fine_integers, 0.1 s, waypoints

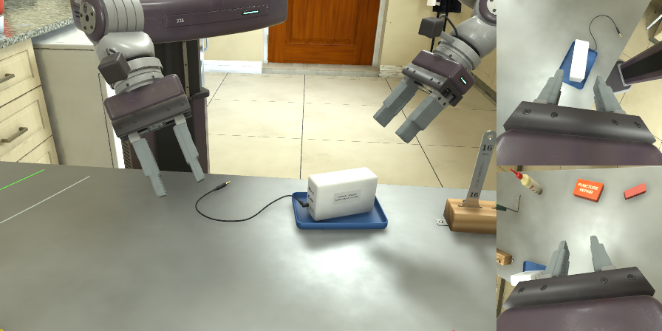R 474 -297 1015, 60 2 -80, -33 -90 -27, 40. L 529 70 1016, -25 -61 -75, -93 36 1, 56. Camera 909 -522 1284, -70 54 -46, 61 79 0
47434,-29658,101538,-27741,6156,-9119,3988,52949,7008,101623,14131,-20545,5150,5600

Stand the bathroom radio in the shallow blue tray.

47460,-29674,101525,-27739,6164,-9120,3955,52935,7103,101749,14091,-20534,5080,5600
